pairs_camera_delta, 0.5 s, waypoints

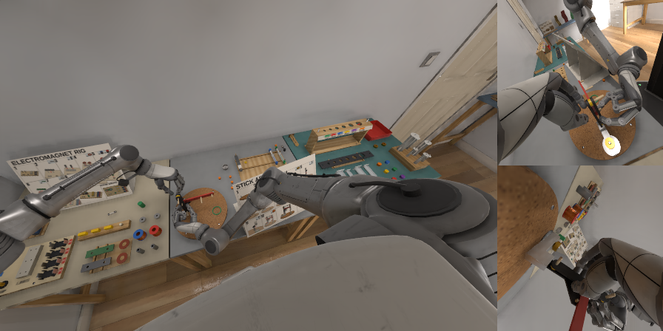R -298 193 762, -35 -73 59, -94 29 -19, 15, tips 16 34 134, 26 65 135, 6 64 135, -12 47 60. L -320 114 716, 6 76 65, -96 22 -17, 10, tips 16 -37 134, 25 -64 135, 7 -64 135, -11 -65 131. Base. Head -24 52. Camera 851, 0 -61 -79

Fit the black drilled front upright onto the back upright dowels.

R: position x=+0 y=+0 z=+0 grip=+3 thumb thumb_x=+0 thumb_y=-2 thumb_z=+0 index index_x=+0 index_y=+2 index_z=+0 middle middle_x=+0 middle_y=+1 middle_z=+0 ring ring_x=+0 ring_y=+0 ring_z=+0 | L: grip=+1 thumb thumb_x=+0 thumb_y=+0 thumb_z=+0 index index_x=+0 index_y=+0 index_z=+0 middle middle_x=+0 middle_y=+0 middle_z=+0 ring ring_x=+0 ring_y=+0 ring_z=+0 | base forward=+0 left=+0 turn_left=+0.0
